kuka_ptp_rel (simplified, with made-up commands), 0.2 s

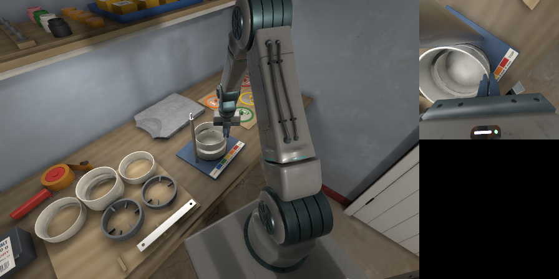R joints 14 38 -1 112 1 30 14, 510 -126 110, -1 0 -100, -51 -86 1, 2. Torso joints 595. Base. Camera -13 218 736, 62 -31 -73, -47 -88 -3

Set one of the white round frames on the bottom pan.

PTP_REL {A1 0.16, A2 0.05, A3 0.17, A4 -0.05, A5 0.12, A6 0.05, A7 -0.14}
GRIP(0.0)
